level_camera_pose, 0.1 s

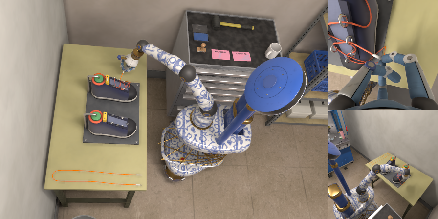R 49 1827 1153, -38 92 -14, 26 25 93, 12, tips 0 28 101, 7 1 134, -7 1 134. Base. Camera 1962, 15 89 44, 99 -17 0
R512957538462592486526525593012t500500500i500500500m500500500 B500500500

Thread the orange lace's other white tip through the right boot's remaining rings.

R519960544478597492561519577008i490498493m510498493
